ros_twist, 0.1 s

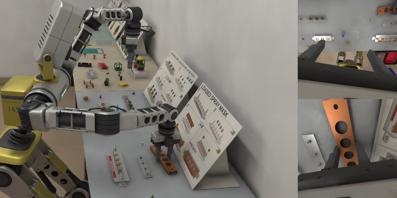R 549 -121 18, 0 0 -100, 92 39 0, 40. L 380 136 338, 0 0 -100, 0 -100 0, 110. Base. Camera 451 -1409 864, 1 91 -41, 100 2 7

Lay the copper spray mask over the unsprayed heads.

right_twist: {linear: {x: 0.000, y: 0.000, z: 0.000}, angular: {x: 0.00, y: 0.00, z: 0.00}}
right_gripper: {position: 0.030}
left_twist: {linear: {x: 0.000, y: 0.000, z: 0.000}, angular: {x: 0.00, y: 0.00, z: 0.00}}
left_gripper: {position: 0.110}
cmd_vel: {linear: {x: 0.000, y: 0.000}, angular: {z: 0.00}}
